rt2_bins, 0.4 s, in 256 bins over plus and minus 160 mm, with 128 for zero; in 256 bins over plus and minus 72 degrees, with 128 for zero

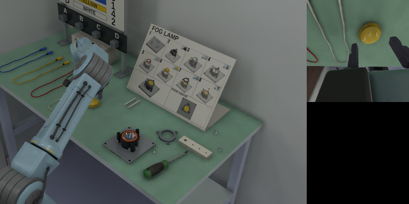R 590 353 854, 0 -1 -100, 25 -97 1, 63. Base. Camera -241 -696 1807, 62 51 -60, 66 -75 5

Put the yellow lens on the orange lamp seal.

0 127 126 113 128 128 128 51 128 128 128
